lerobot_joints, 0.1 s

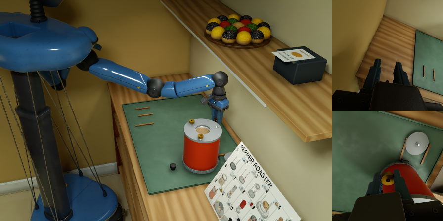R joints 73 65 47 0 -110 -51, 273 -845 201, 0 -3 -100, -38 -93 2, 26. L joints -7 22 143 32 -111 0, 502 52 314, 61 -58 -54, -62 -78 13, 28. Torso joints 656. Base. Camera -1067 -1267 1156, 74 39 -55, 47 -88 1
{"right_j1.pos": 72.9, "right_j2.pos": 65.0, "right_j3.pos": 46.9, "right_j4.pos": -0.2, "right_j5.pos": -110.4, "right_j6.pos": -50.7, "right_grip.pos": 27, "left_j1.pos": -6.8, "left_j2.pos": 22.2, "left_j3.pos": 143.0, "left_j4.pos": 32.5, "left_j5.pos": -110.8, "left_j6.pos": -0.2, "left_grip.pos": 30, "t1.pos": 655.7, "forward.pos": 0.0, "left.pos": 0.0, "turn_left.pos": 0.0}

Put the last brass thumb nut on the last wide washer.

{"right_j1.pos": 75.0, "right_j2.pos": 70.0, "right_j3.pos": 42.8, "right_j4.pos": -0.3, "right_j5.pos": -110.9, "right_j6.pos": -60.4, "right_grip.pos": 15, "left_j1.pos": -6.8, "left_j2.pos": 22.3, "left_j3.pos": 143.0, "left_j4.pos": 32.4, "left_j5.pos": -110.9, "left_j6.pos": -0.2, "left_grip.pos": 30, "t1.pos": 655.7, "forward.pos": -0.1, "left.pos": 0.0, "turn_left.pos": 0.0}
